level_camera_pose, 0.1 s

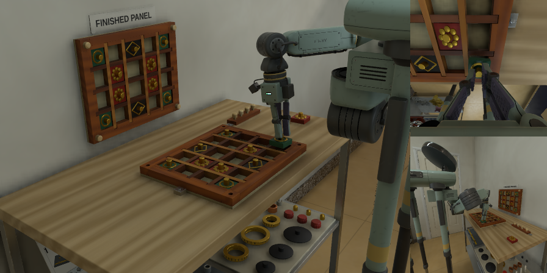R 203 470 1182, 12 99 -9, 61 0 79, 12. Base. Camera 548, -1 38 93, 100 3 0
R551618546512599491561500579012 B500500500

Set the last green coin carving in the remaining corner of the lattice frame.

R551618545512599492560500580000
